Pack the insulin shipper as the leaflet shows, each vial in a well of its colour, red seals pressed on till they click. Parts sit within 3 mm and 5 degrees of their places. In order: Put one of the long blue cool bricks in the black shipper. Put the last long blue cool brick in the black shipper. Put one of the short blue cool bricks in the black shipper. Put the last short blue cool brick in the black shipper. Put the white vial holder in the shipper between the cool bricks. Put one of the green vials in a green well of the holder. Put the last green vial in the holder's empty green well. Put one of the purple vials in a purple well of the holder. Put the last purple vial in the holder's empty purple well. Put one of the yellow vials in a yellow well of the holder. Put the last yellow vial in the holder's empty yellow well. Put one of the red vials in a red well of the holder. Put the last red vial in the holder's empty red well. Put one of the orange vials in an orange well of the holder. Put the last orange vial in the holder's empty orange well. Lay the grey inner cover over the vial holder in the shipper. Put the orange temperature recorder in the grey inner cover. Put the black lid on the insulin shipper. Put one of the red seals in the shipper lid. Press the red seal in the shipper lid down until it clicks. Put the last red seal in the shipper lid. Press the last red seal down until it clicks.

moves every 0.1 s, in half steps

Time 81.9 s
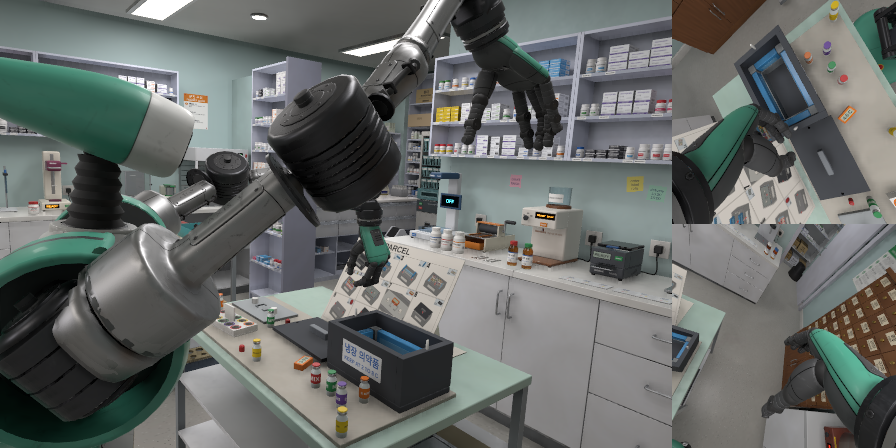C508 R561486418500600500593500537096t515488623i521606624m504606625r487607622l472604602e500492356 L517568528462581544440442555021t515471624i524435625m506435625r490459566l479461560e442509507

L454466558515476501500e464464501
L446460566516472498500e460460500
L437454571518470497500e453460501
L428450576518468497500e448460498
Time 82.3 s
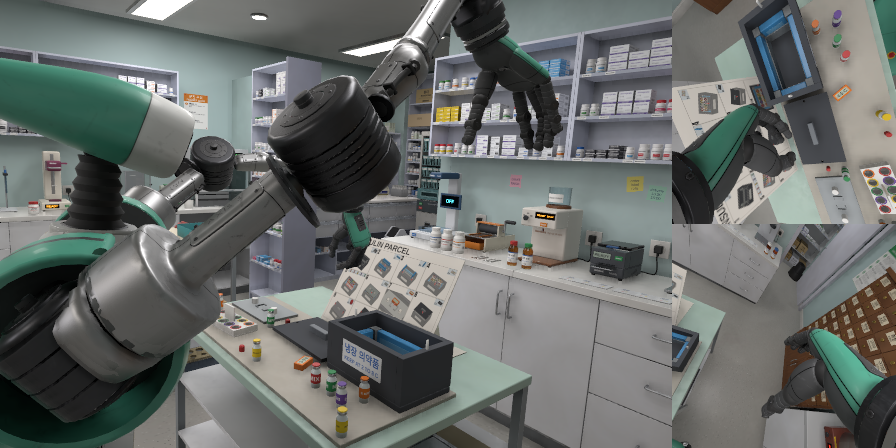C508 R561486418500600500593500537096t515488623i521606624m504606625r487607622l472604602e500492356 L504560542453576545431437535021t515471624i524435625m506435625r490459566l479461560e433501507

L421446579519466495500e442460499
L413446580519464493500e436462494
L404444579518464491500e431466494
L395448578517462489500e425470494
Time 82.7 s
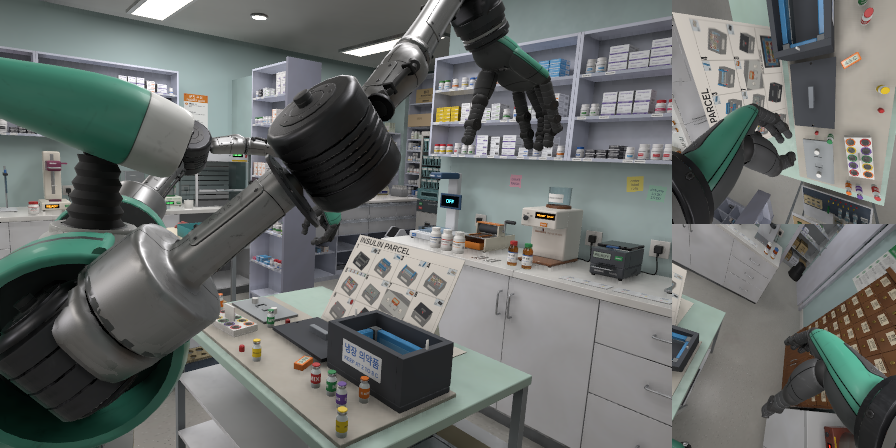C508 R561486418500600500593500537096t515488623i521606624m504606625r487607622l472604602e500492356 L485548559446573541422438506021t515471624i524435625m506435625r490459566l479461560e419493506

L387454575517462487500e421474494
L381464569512460487500e419480490
L373476561510460486500e417490491
L371488554508460486500e415496490
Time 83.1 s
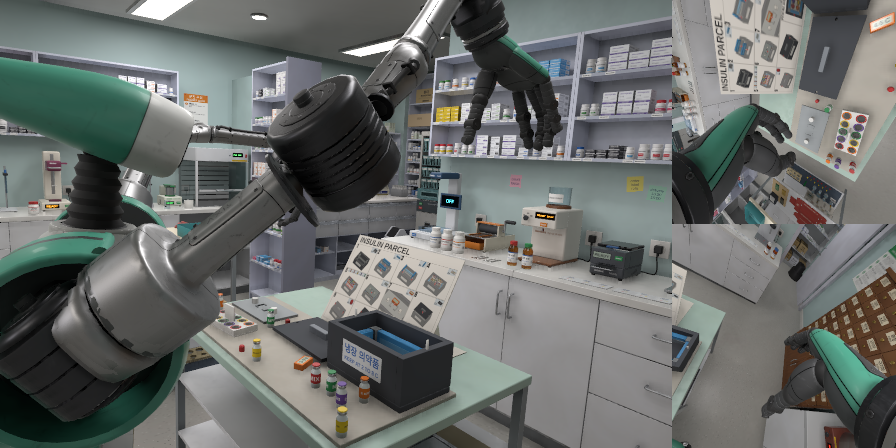C508 R561486418500600500593500537096t515488623i521606624m504606625r487607622l472604602e500492356 L459540573443576532418448476021t515471624i524435625m506435625r490459566l479461560e400489505

L371504545505460485500e415504490
L373518538501460485500e417510489
L378536527498462484500
L389548517495464482500
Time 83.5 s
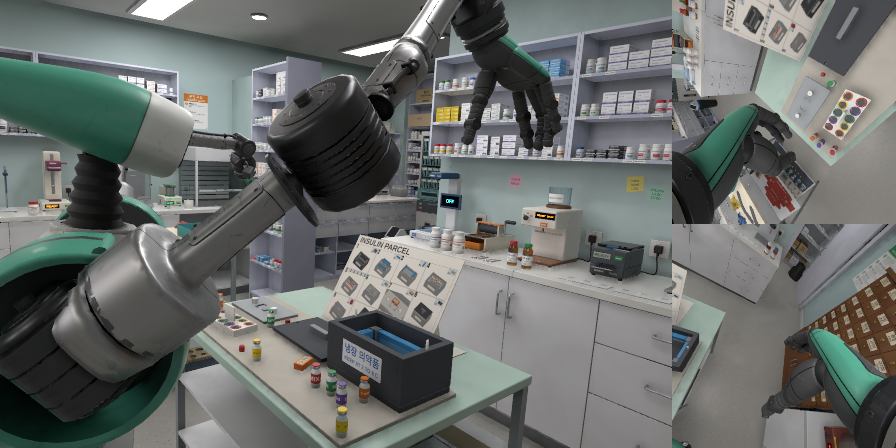C508 R561486418500600500593500537096t515488623i521606624m504606625r487607622l472604602e500492356 L432545581446582516423458452021t515471624i524435625m506435625r490459566l479461560e382491502

L400562508493468481500e426536492
L415572500490470480500e430544495
L429580493488472481500e437548496
L446580488489476483500e443548496
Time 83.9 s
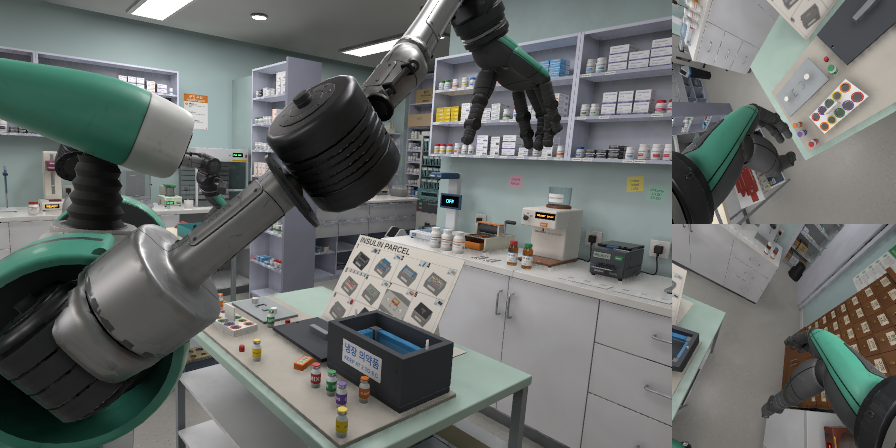C508 R561486418500600500593500537096t515488623i521606624m504606625r487607622l472604602e500492356 L413560580457590498430466437021t515471624i524435625m506435625r490459566l479461560e366500500

L463578486491480482500e450552498
L479572489493484481500e456554497
L492564490495490482500e463556499
L504554494501494485500e470554499
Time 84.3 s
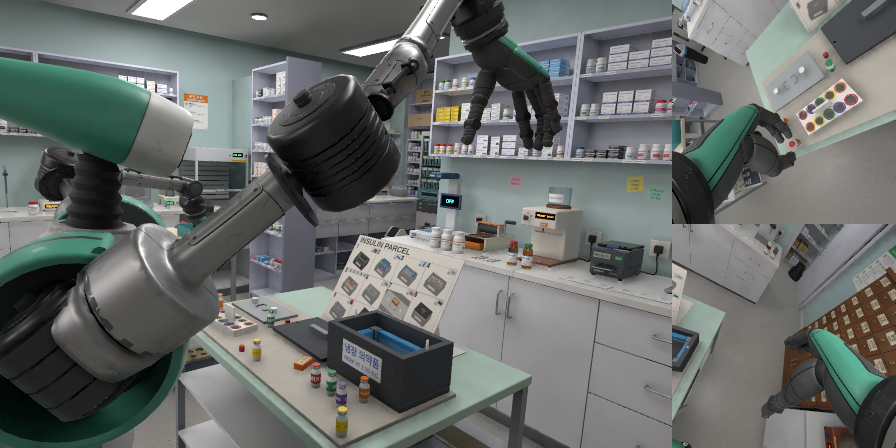C508 R561486418500600500593500537096t515488623i521606624m504606625r487607622l472604602e500492356 L408577577471595489433472431021t515471624i524435625m506435625r490459566l479461560e356512500

L512546498503496486500e474552499
L520540497505498485500e478550500
L525532499505498485500e483548500
L530526499505500485500e488546502
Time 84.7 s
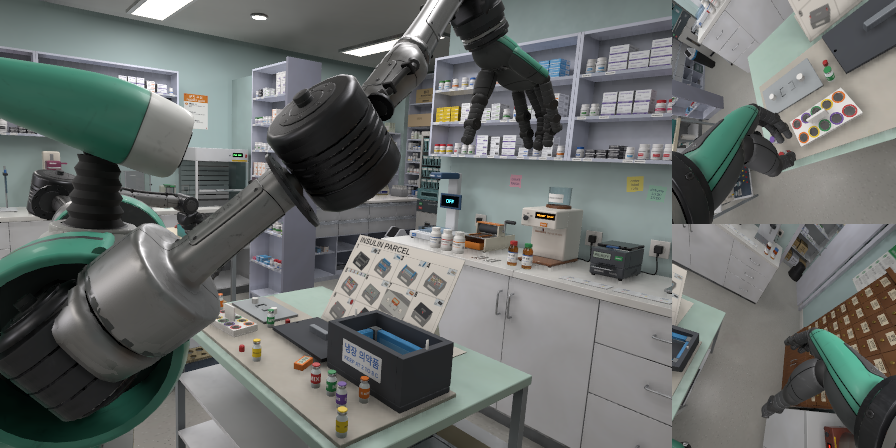C508 R561486418500600500593500537096t515488623i521606624m504606625r487607622l472604602e500492356 L413586577482598491433481429021t515471624i524435625m506435625r490459566l479461560e351523500

L532522501506502487500e493542503
L533518498507502489500e494538502
L533514498507502489500e497534503
L533510498505502490500e500532504
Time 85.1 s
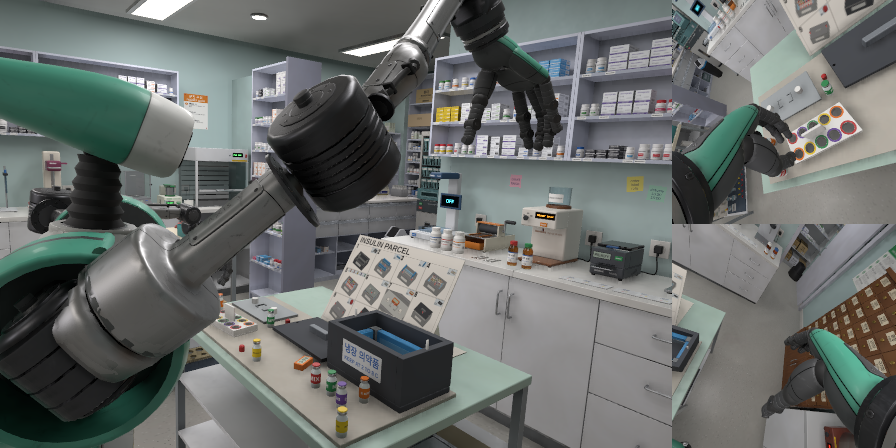C508 R561486418500600500593500537096t515488623i521606624m504606625r487607622l472604602e500492356 L421590577491600496430491429021t515471624i524435625m506435625r490459566l479461560e350531501

L531510497505502490500e502530506
L526506496503502492500e501522502
L523504498503502492500e501516502
L519502499502502495500e501514502
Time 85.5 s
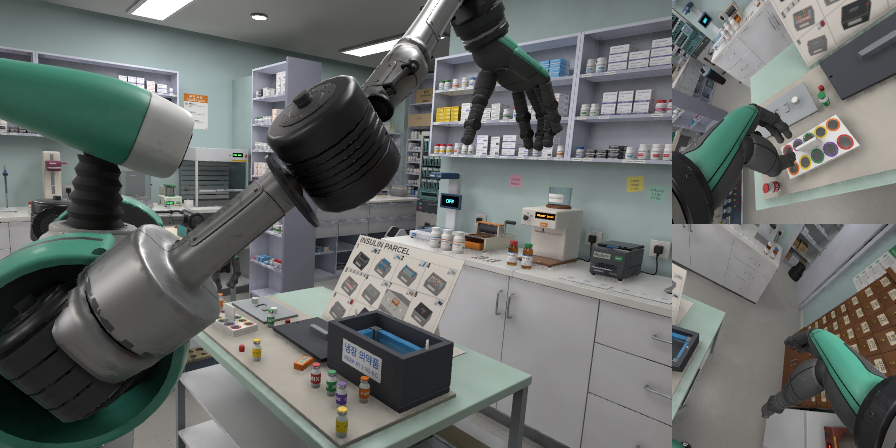C508 R561486418500600500593500537096t515488623i521606624m504606625r487607622l472604602e500492356 L427592576498600499429497430021t515471624i524435625m506435625r490459566l479461560e350537501

L513500499503502497500e501510502
L507502497
L504500499
L502498499499500498500
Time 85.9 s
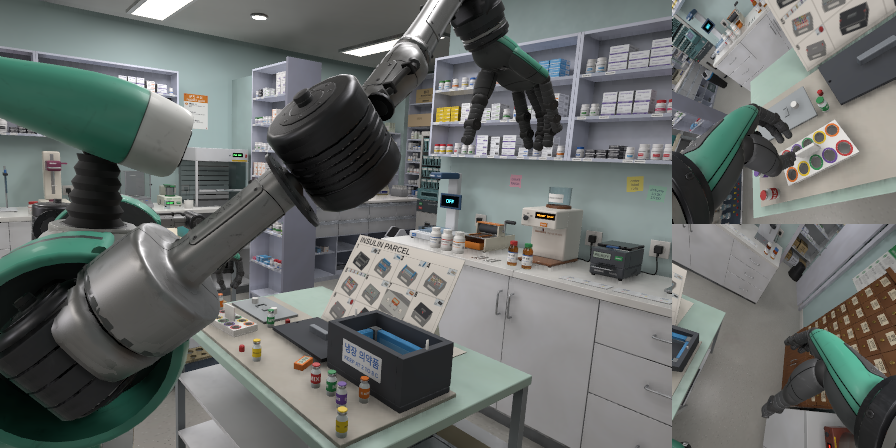C508 R561486418500600500593500537096t515488623i521606624m504606625r487607622l472604602e500492355 L429592576499600500428499431021t515471624i524435625m506435625r490459566l479461560e351538502

hold
L498500501
hold
L501530497
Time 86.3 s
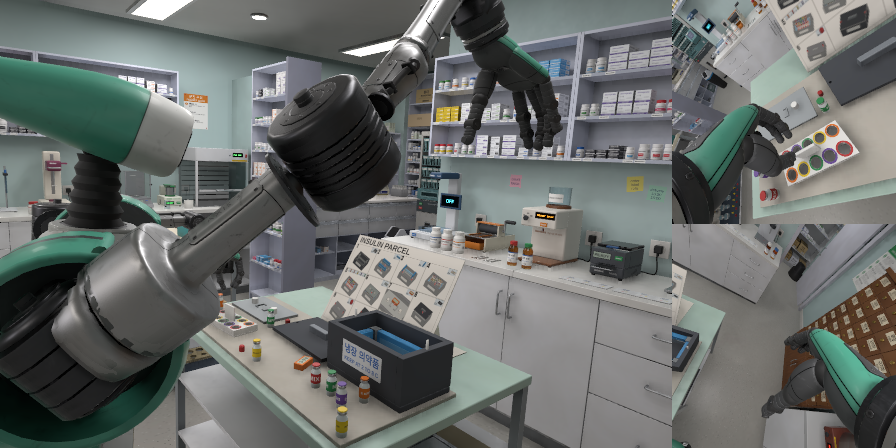C508 R561486418500600500593500537096t515488623i521606624m504606625r487607622l472604602e500492355 L429592576500600500428500431021t515471624i524435625m506435625r490459566l479461560e351538502

L505578496500502500500t500495499i499503499m500502499r500500499l500499499
L505586496t500499500i500502500m500502500r500500501l500499500
L502558499t500497500i500501500m500501500r500501500
L500526500t501491498i499504499m500504499r500500498l500500498
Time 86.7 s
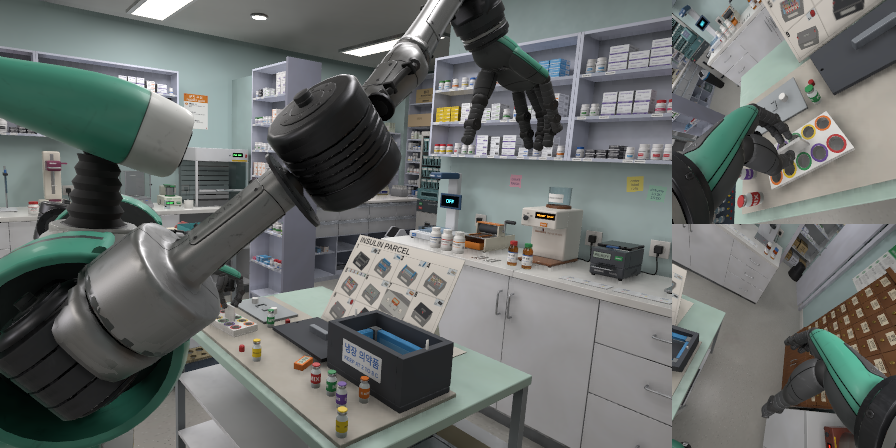C508 R561486418500600500593500537096t515488623i521606624m504606625r487607622l472604602e500492355 L430607576500600499427499431017t515469624i524437625m506436625r490460566l479460559e352538503

Lt500499500i499500500m501500500r499500500l500501500
Lt500494498i499503499m500503499r500500499l500500499
Lt499505501i501497501m500498501r500500502l500500501
Lt500498500i501500500m500501500r500499500
Lt500501502i501502501m500502501r500500501
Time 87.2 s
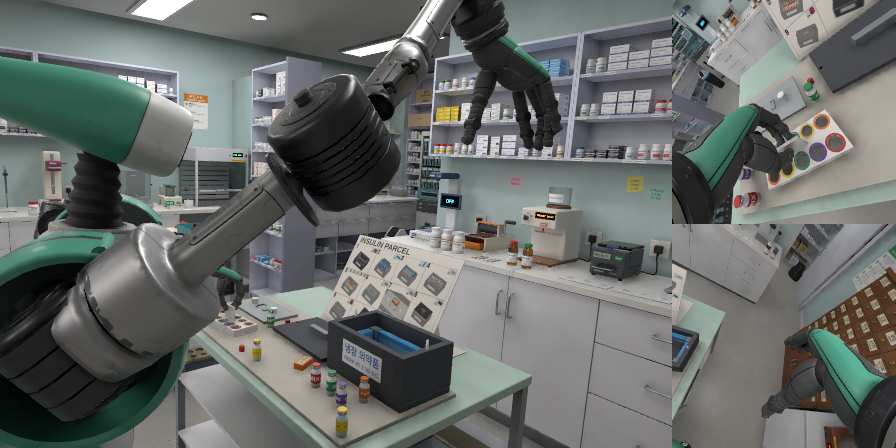C508 R561486418500600500593500537096t515488623i521606624m504606625r487607622l472604602e500492355 L430608576500600500427500431012t515466623i524438625m506438624r490460566l478461559e352538504

L500500500m500503501
Lt500499501i500504501m500503501
Lt500496500i500505500m500505500
Lt500495500i500506500m500505500
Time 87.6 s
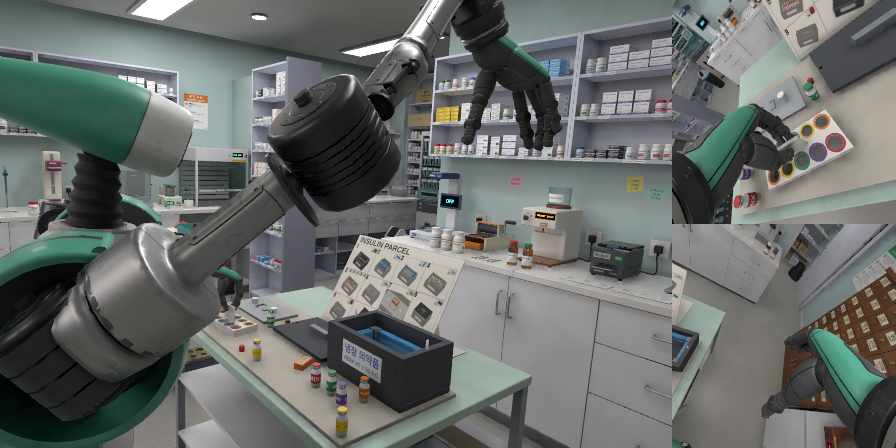C508 R561486418500600500593500537096t515488623i521606624m504606625r487607622l472604602e500492356 L430608576500600500427500431006t515464624i524442626m506442625r490460566l478461559e352538504

Li500507500m500505500
Lt500499499i499502499m500501499
Lt500494497i499503498m500502498r500500499l500500499
Lt501491497r500500497l501500497
